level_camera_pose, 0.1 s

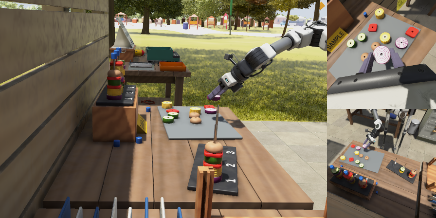R 213 291 1317, -55 71 43, 61 0 79, 46. Base. Camera 403, 1 26 97, 100 -3 0
R553573579445571543561500579046 B500500500

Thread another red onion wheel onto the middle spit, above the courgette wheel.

R552568572443571541558500581043
